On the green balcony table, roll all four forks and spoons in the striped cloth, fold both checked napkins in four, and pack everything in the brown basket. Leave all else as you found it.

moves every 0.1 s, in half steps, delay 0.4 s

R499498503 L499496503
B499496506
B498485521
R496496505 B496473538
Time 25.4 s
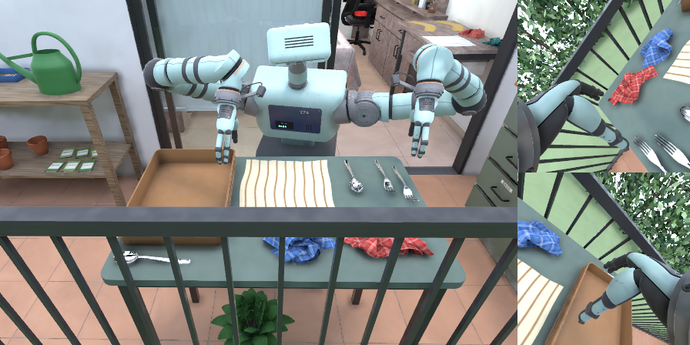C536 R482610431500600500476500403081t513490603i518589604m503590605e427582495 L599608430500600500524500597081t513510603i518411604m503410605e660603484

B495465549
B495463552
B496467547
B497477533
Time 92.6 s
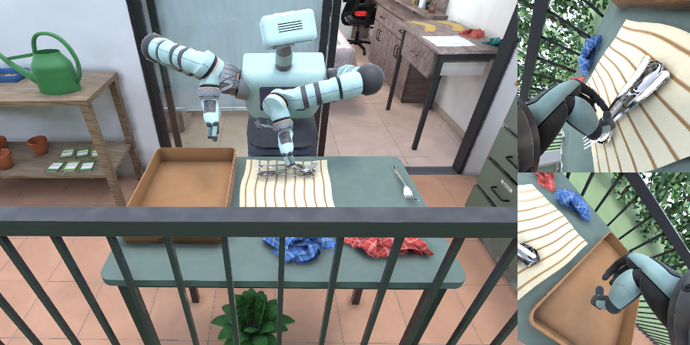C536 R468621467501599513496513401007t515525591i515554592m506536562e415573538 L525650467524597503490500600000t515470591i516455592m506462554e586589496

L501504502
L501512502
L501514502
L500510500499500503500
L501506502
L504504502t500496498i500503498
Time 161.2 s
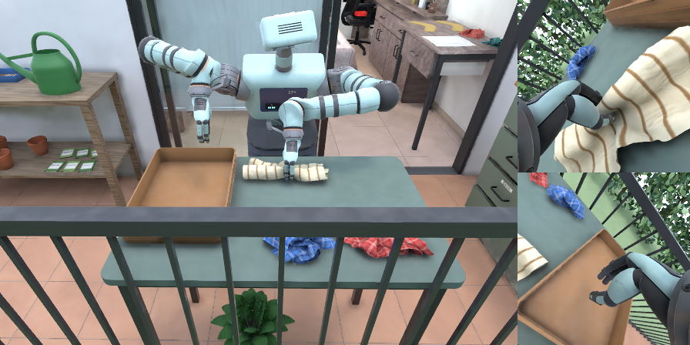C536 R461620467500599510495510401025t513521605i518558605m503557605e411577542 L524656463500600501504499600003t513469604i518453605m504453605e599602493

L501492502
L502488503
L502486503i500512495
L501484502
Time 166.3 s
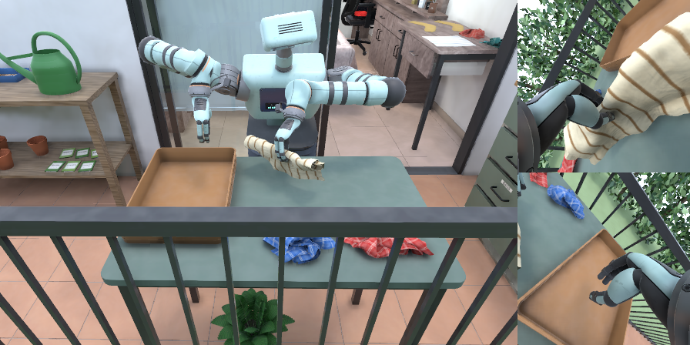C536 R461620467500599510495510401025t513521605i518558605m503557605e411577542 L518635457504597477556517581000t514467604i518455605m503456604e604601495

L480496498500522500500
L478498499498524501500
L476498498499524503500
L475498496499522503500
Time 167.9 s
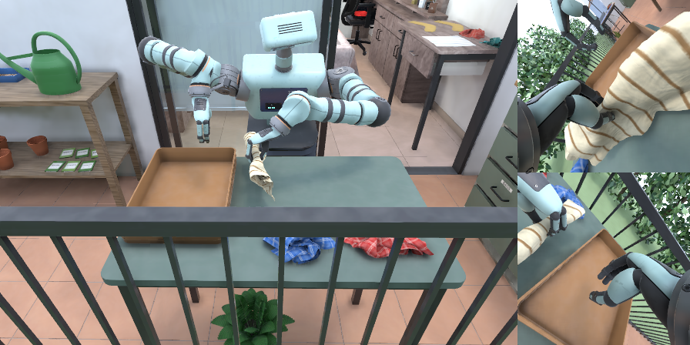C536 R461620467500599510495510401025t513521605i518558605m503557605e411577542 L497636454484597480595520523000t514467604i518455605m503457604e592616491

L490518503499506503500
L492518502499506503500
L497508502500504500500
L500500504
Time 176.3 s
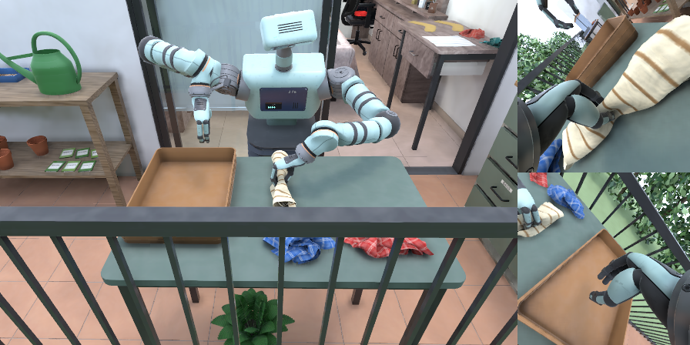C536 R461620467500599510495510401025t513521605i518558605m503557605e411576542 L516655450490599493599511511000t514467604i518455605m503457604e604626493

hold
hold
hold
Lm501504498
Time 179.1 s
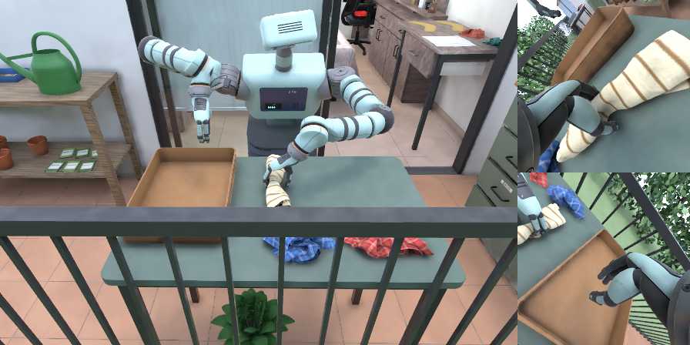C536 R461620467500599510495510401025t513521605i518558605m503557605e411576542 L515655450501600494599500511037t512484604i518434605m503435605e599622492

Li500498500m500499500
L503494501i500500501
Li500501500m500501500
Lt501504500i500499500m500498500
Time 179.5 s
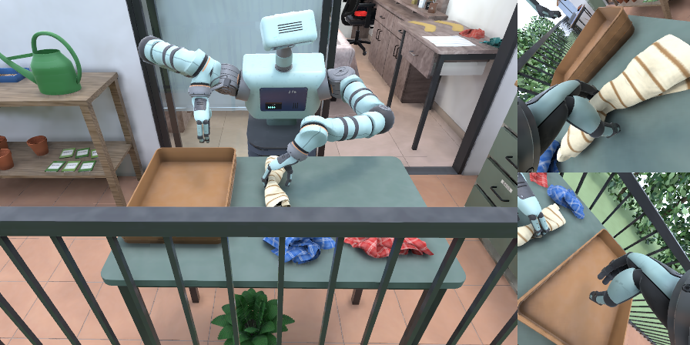C536 R461620467500599510495510401025t513521605i518558605m503557605e411576542 L515655450501600494599500511046t512488604i518430605m503430606e599622492

Li500498500m500497500
L502494503
L502490503t500502500m500499500
L501486502
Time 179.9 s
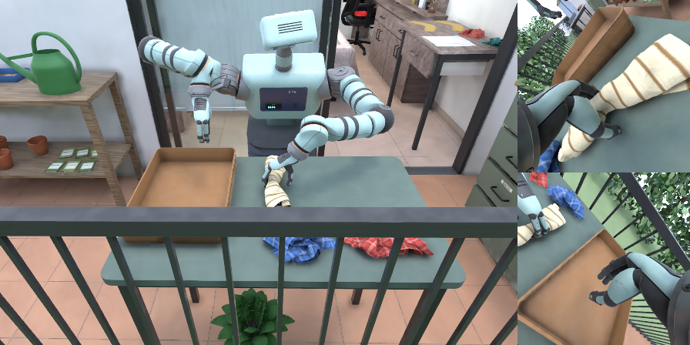C536 R461620467500599510495510401025t513521605i518558605m503557605e411576542 L515654450501600494599500511049t512491604i518429605m503429605e599621492

L501478502
L504472502
L505468501
L504464502
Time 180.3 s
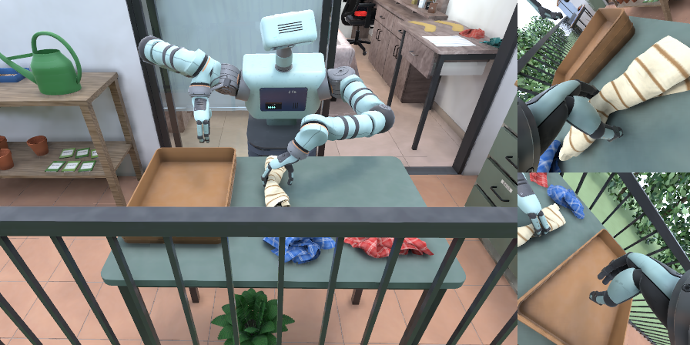C536 R461620467500599510495510401025t513521605i518558605m503557605e411576542 L515653450501600494599500511055t513494604i518427606m503427605e599621492

L505458504
L505460504
L504474502e496484500
hold
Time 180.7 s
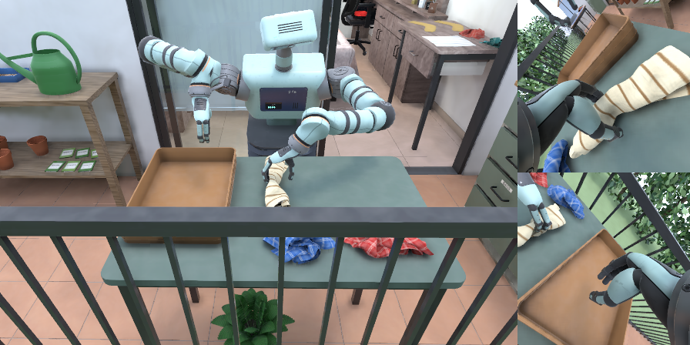C536 R461620467500599510495510401025t513521605i518558605m503557605e411576542 L516646450501600494599500511055t513494604i518427606m503427605e599617492

L501496502
hold
hold
R515496494 L519488496501490502500t500499500i500501500m500502500
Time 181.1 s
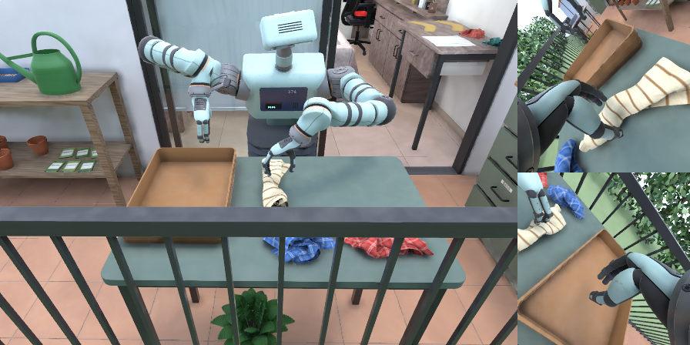C536 R461620467500599510496510401025t513521605i518558605m503557605e411576542 L516641450501600494599500511055t513494604i518427606m503427605e599613492

R527498487497500499500 L538480490503480501500t500494500i500502500
R532498484496500500500 L546478487503478501500t500497500i500501500m500502500
R531498482496500500500 L543478487503476501500t500495500i500502500m500502500
R531500482496500500500 L540480486503476501500t501485498i500509499m500506499
R532502484496500500500 L539482487503478501500t500498500i500504500m500504500
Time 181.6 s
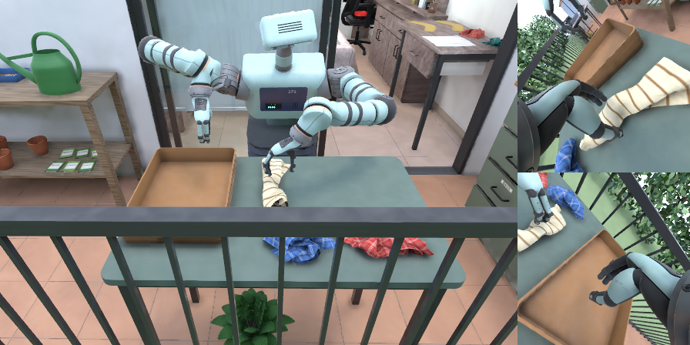C536 R463620466500599510496510401025t513521605i518558605m503557605e413575539 L519640449501600495599500517054t513494604i518428606m503427605e602612493

R533502486496500500500 L539484487503476501500t500496500i500503500m500503500
R533502486496500500500 L540486486503476501500t499504501m500502500
R532502484496500500500 L539490487503476501500i500501500
R532502484496500498500 L537494488501476502500t500501500i500502500m500502500
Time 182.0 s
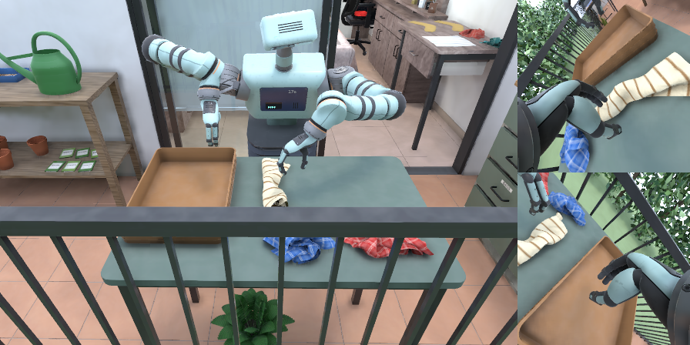C536 R470621462500600507495507400025t513521605i518558605m503557605e418574534 L528636446501600498594500534039t513484604i518433605m503432605e608609495

R532504484497500495500 L539494487500476500500
R531504487497500495500 L538496485500474500500t500499500i500502500m500502500
R531504487496500493500 L536496486500474500500t500495500i500503500
R533506486498500492500 L536498486500474500500t500498500i500502500m500502500
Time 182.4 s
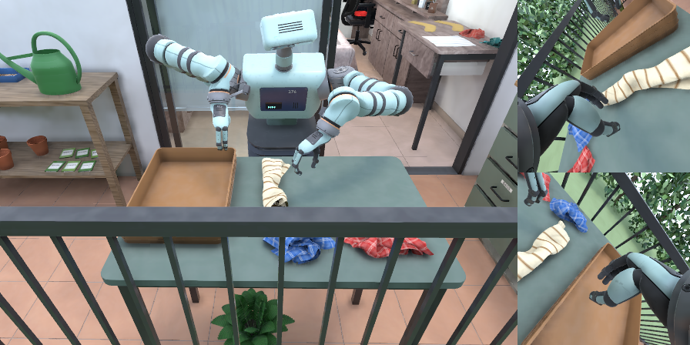C536 R477622457500600504495504400025t513521605i518558605m503557605e423573529 L536634442500600500586500551039t513486605i518434605m503434605e614607497

R533508486498500492500 L534498487500474500500t500494499i500505499m500502499
R533508486496500493500 L536498486500472500500t500499500i500501500m500502500
R534510487496500493500 L535498485499472498500t500497500i500502500m500501500
R536510486498500492500 L533500486499474498500t500501500m500502500
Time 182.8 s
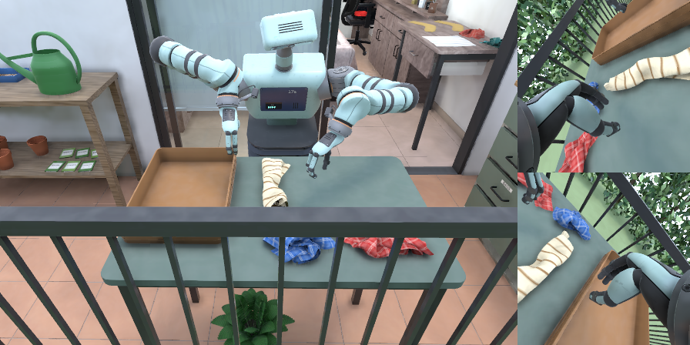C536 R485624453504600503495503400025t513521605i518558605m503557605e427573524 L545634439500600500574500567035t513484605i518437605m503436605e618606500

R536510486498500492500 L533500486500474500500t500497500i500502500m500501500
R532510488496500493500 L531502487500476500500t500501500i501500500
R519506493 L518500492500484500500i500499500
Li500499500
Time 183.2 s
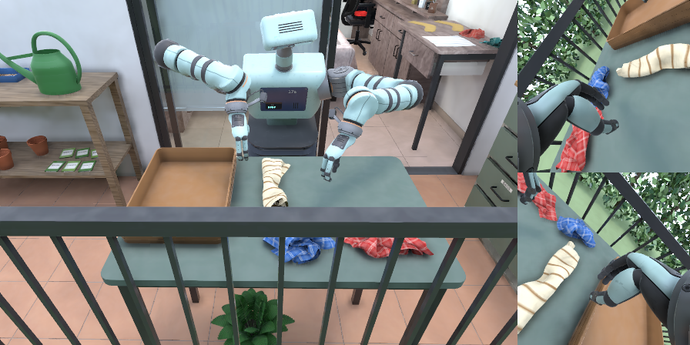C536 R493627450510600501496501400025t513521605i518558605m503557605e431575520 L552634435500600500559500581030t513481604i518439605m503438605e621604502

hold
hold
hold
hold
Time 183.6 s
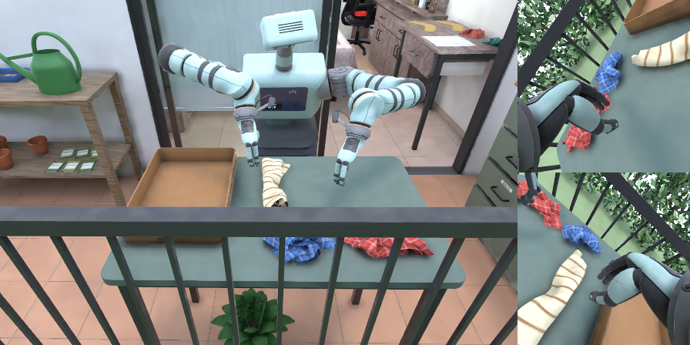C536 R499629447513599499495500400025t513521605i518558605m503557605e434576517 L558635432500600500546500589029t513481604i518440605m504439605e622603502

R497498502 L499498503
L498498504
hold
hold
hold
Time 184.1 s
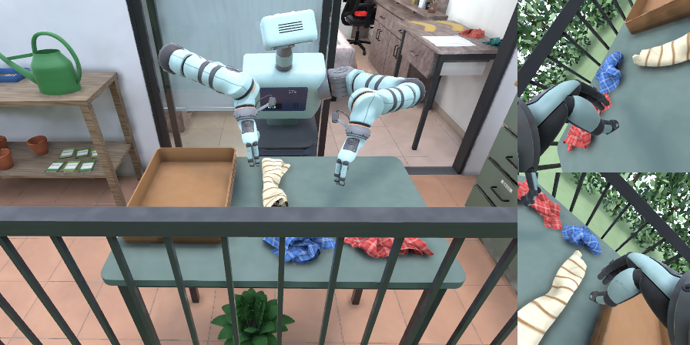C536 R498629447514599499495500400025t513521605i518558605m503557605e434576517 L558635432500600500546500589030t513482604i518439605m504439605e622604502

B502502500
B507510500
B515520499
B523530499
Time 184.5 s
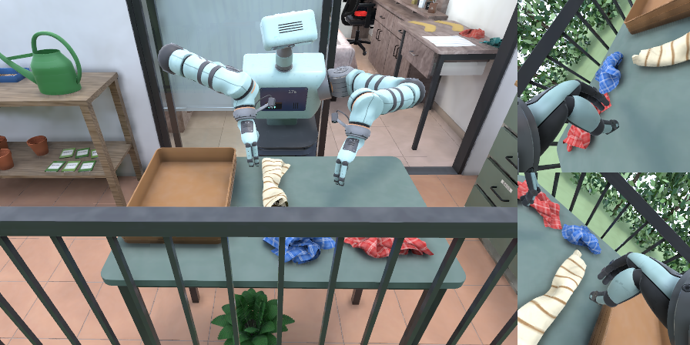C536 R498629447514599499495500400025t513521605i518558605m503557605e434576517 L557635432500600500546500589030t513482604i518439605m504439605e622604502

B530538499
B534544499
B536548499
B537549499
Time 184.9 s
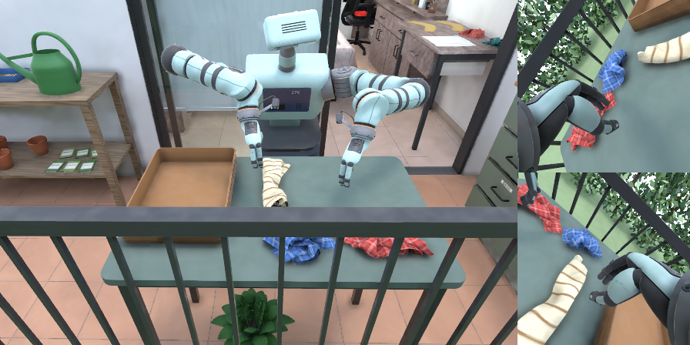C536 R505629441514599499495500400025t513521605i518558605m503557605e442577510 L564635426500600500546500589030t513482604i518439605m504439605e630604496

B536546499
B533542500
B528536500
B522528499
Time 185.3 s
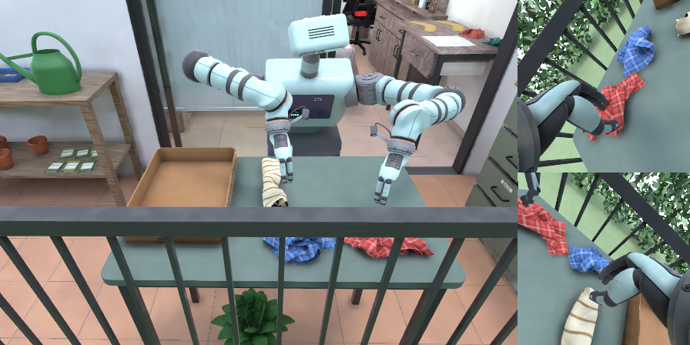C536 R525629424513599499495500400025t513521605i518558605m503557605e461576494 L584635408500600500547500588030t513482604i518439605m504439605e650604479

R495494507 B514518499
B506508500
hold
hold
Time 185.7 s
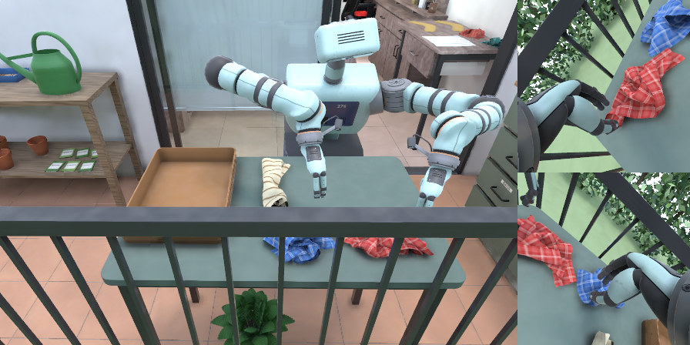C536 R541629410513599499495500400025t513521605i518558605m503557605e476576481 L600636395499600500547500588030t513482604i518439605m504439605e665603465

hold
L503502498500500500500
hold
hold
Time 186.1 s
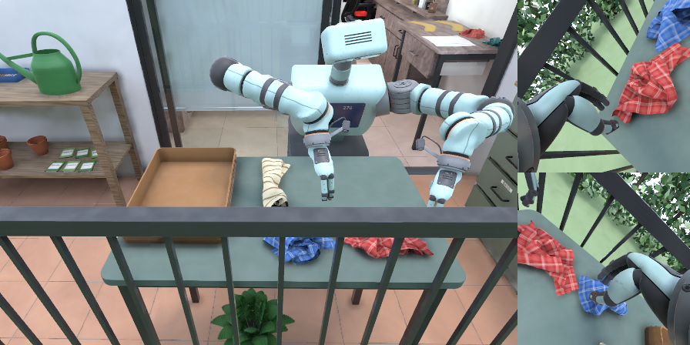C536 R542628410514599499495500400025t513521605i518558605m503557605e478576480 L601635394500600500547500588030t513482604i518439605m504439605e667603463

hold
R522504494501510497500 L500502496503500505500m500501500
R546514483504520495500m500501500 L504510486506500510500m500499500
R553520479504524495500 L505514481506500515500t500496500i500503500m500501500
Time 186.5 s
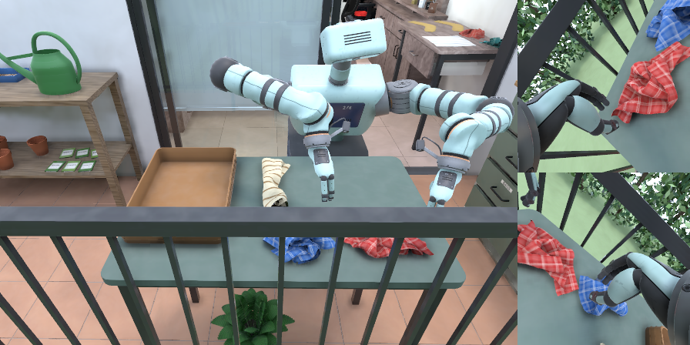C536 R543629409513599499495500400025t513521605i518558605m503557605e478576479 L602636393500600500547500588030t513482604i518439605m504439605e667604463

R549518481503526494500 L505512481506498515500t500499500i500501500
R542516485503524494500 L504510484505498513500t500496499i500503499
R537514488503524494500 L502508487505500513500t500501500i500499500m500501500
R531514489503524494500 L501510486507500512500i500499500
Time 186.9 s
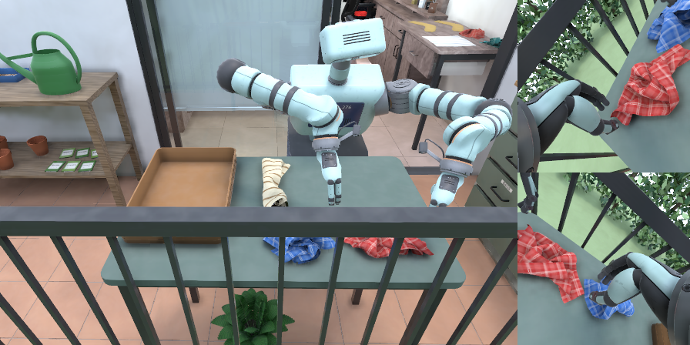C536 R550632406516599500482503402025t513521605i518558605m503558605e487577474 L602638391493600504547500588029t513481604i518440605m504439605e666606463

R525516488503524494500 L503512485507500512500i500499501
R521518488501520495500 L503512485505500513500t500497500i500502500
R518516492502514496500 L502512483505500513500t500500501i500501500m500501500
R517514493502512496500 L502512483507500512500t500496499i500503499
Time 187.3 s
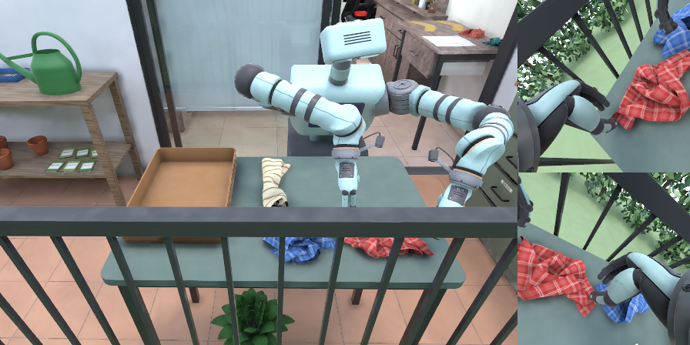C536 R559636402521598500464507407025t513521605i518558605m503558605e498579469 L602641387483598509546500589026t513480604i518441605m504440605e665610461

R515514494500512496500 L501510486507500512500t500501500i500499500
R511516496500512496500 L500504493i500499500
R509516495501512497500 L498498501499498503500
R505514497501514497500
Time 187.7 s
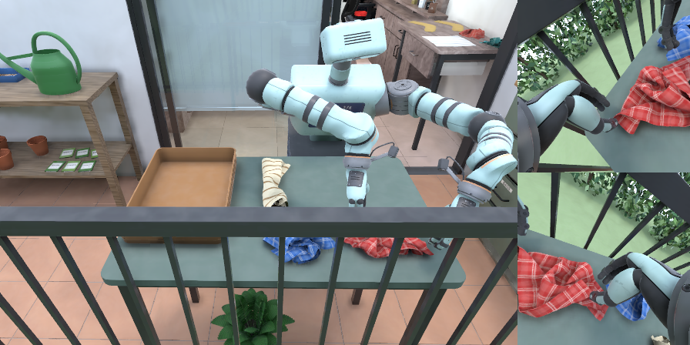C536 R564640399524597499453511412025t513521605i518558605m503558605e505582466 L603644383473595514547500588025t513479605i518442605m504441605e663614460

R503514498502512496500
R500508500501506497500
hold
L499496503
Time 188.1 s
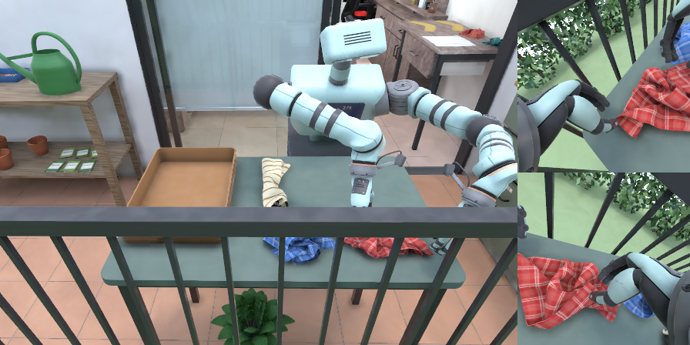C536 R566644397526596497445513418025t513521605i518558605m503558605e509585465 L603645381470594516546500589025t513479604i518441605m504441605e662616459

hold
hold
hold
R498502501 L498506504
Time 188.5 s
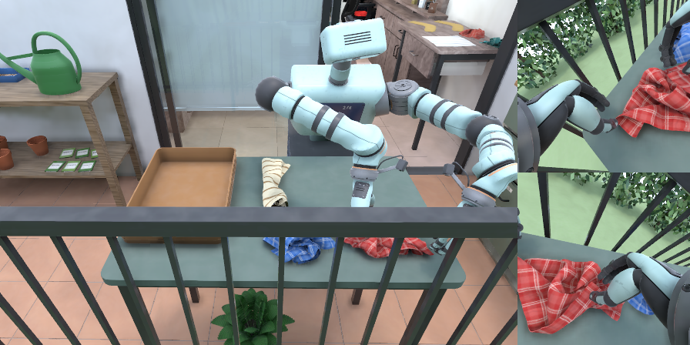C536 R567646397527596497443514419025t513521605i518558605m503558605e510585464 L603645381470594515546500589025t513479604i518441605m504441605e662616459

R498508501 L497514502
R500512500 L497516502
R501510502 L497516502
R499510503 L497516502
R499510503 L497516502500502500500
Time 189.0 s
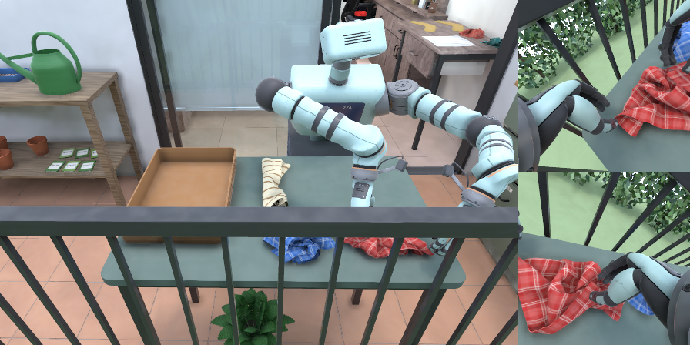C536 R567647397527596497443514419025t513521605i518558605m503558605e510586464 L603647381470594515546500589025t513479604i518441605m504441605e662617459

R499510503 L497516502
R498510501 L498514504
L498508504
hold
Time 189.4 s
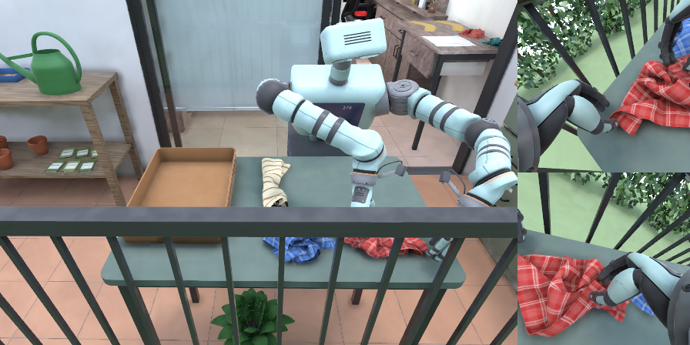C536 R567650397527596497443514419025t513521605i518558605m503558605e510588463 L602651381470594516547500589025t513479604i518441605m504441605e662619459

hold
hold
R499498503
hold
